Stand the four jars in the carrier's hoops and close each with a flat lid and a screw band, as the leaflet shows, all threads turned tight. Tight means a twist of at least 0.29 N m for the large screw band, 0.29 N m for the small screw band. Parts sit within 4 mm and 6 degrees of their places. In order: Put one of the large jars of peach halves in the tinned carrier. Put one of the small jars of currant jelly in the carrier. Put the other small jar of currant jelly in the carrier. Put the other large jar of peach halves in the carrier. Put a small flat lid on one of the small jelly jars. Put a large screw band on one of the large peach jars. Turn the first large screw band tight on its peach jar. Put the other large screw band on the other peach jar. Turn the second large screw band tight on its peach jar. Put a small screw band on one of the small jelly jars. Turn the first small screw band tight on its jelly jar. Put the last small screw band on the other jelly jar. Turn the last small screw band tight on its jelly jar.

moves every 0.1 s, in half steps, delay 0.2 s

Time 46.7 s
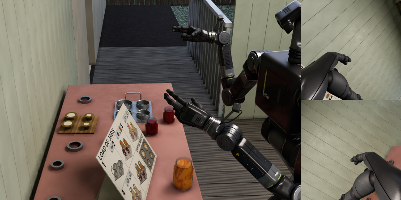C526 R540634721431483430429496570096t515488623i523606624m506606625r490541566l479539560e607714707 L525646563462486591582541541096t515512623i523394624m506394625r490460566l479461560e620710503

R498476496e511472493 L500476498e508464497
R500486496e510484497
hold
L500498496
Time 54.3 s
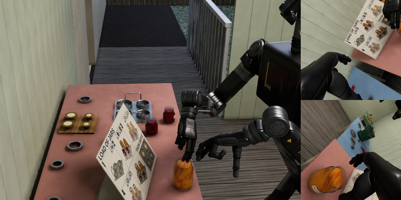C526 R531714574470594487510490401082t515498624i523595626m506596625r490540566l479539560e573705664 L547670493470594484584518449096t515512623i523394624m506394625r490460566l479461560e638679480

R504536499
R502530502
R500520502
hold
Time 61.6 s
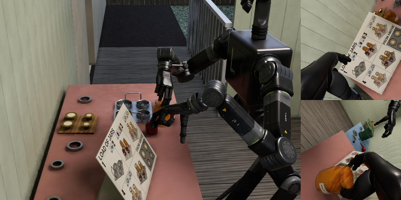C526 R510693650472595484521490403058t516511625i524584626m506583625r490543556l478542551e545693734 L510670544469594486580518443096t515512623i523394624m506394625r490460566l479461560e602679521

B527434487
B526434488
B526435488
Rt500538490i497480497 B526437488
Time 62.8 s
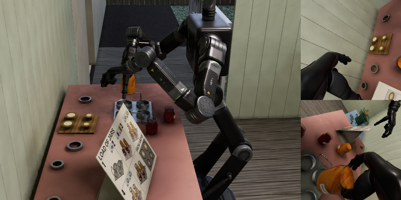C526 R470693734470595487511489401058t515511624i524584625m507584625r490543556l478542551e513693814 L459670628468594489574517435096t515512623i523394624m506394625r490460566l479461560e548679597

B509478496
B506485497
B504492498
hold
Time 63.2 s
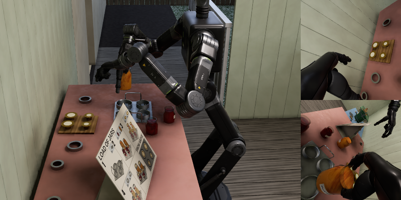C526 R465693746470595487509489401058t515511624i524584625m507584625r490543556l478542551e508693828 L452670641468594489573517434096t515512623i523394624m506394625r490460566l479461560e540679610

hold
hold
hold
hold
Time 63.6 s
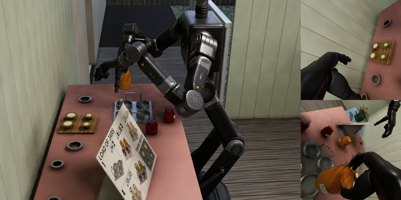C526 R464693747470595487509490401058t515511624i524584625m507584625r490543556l478542551e508693830 L452670642468594490573518434096t515512623i523394624m506394625r490460566l479461560e538679612

Rt503539490
hold
hold
hold
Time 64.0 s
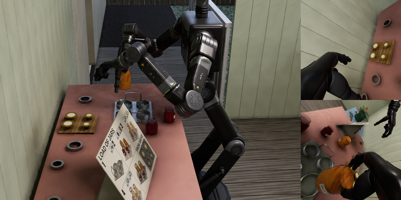C526 R464693747470595487509490401058t515511624i524584625m507583625r490543556l478542551e508693830 L452670642468594490573518434096t515512623i523394624m506394625r490460566l479461560e538679612

R503508503
R501526504500498500500
R501548504500494500500
R501556502500492500500
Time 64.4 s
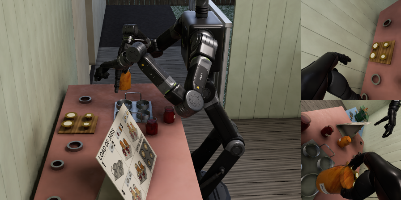C526 R464695747470595487509490401058t515511624i524584625m507583625r490543556l478542551e508693830 L452670642468594490573518434096t515512623i523394624m506394625r490460566l479461560e538679612

R503560501
R503554501499500503500
R504542501499504503500
R505526502500508500500
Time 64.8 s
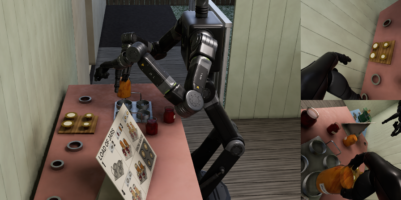C526 R464708747471595486513490401058t515511624i524584625m507583625r490543556l478542551e513697831 L452670642468594490573518434096t515512623i523394624m506394625r490460566l479461560e538679612

R505508502
hold
hold
E502501
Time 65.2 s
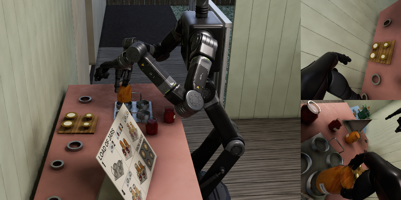C526 R464714747470595488509490401058t516511624i524584625m507583625r490543556l478542551e518700832 L452670642468594490573518434096t515512623i523394624m506394625r490460566l479461560e538679612

E518506
E547514
E579524
E601530
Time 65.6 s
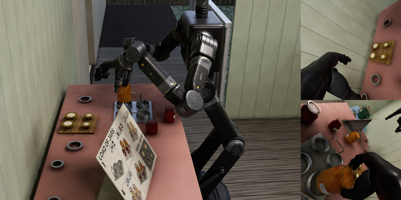C526 R464714747470595488509490401058t515511624i524584625m507583625r490543556l478542551e518700832 L452670642468594490573518434096t515512623i523394624m506394625r490460566l479461560e538679612

E605531
E588526
E556516
hold
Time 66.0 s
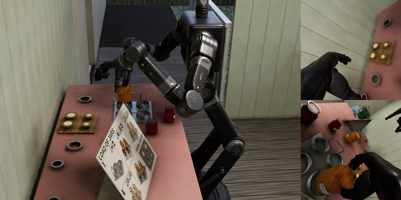C526 R464714747470595488510490401058t515511624i524584625m507583625r490543556l478542551e518699832 L452670642468594490573518434096t515512623i523394624m506394625r490460566l479461560e538679612

hold
hold
hold
hold
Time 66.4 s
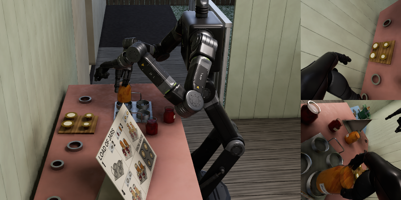C526 R464714747470595488510490401058t515511624i524584625m507583625r490543556l478542551e518699832 L452670642468594490573518434096t515512623i523394624m506394625r490460566l479461560e538679612

hold
R501510502502500500500t503539490i498480497m499481495
R499526504504500499500
R499532504
R501524502
R502520500
